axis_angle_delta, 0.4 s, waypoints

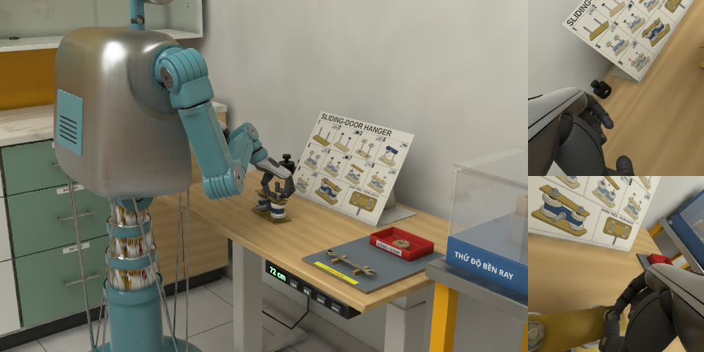R 423 -158 67, -1 -1 -100, 63 -78 0, 2, tips 17 33 106, 19 57 108, 6 45 66. L 427 194 142, 0 0 -100, -94 34 0, 27, tips 16 -18 106, 17 -76 107, 6 -44 74. Base. Camera -743 -1645 749, 57 76 -31, 80 -60 0

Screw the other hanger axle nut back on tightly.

right position: 0.0 0.0 0.0; rotation: 0.84 -0.26 -0.47 0.1; gripper: 0.8; thumb: 0.0 -0.3 0.0; index: 0.0 0.5 0.0; middle: 0.0 0.0 0.0
left position: 0.0 0.0 0.0; thumb: 0.0 0.0 0.0; index: 0.0 -0.1 0.0; middle: 0.0 0.0 0.0
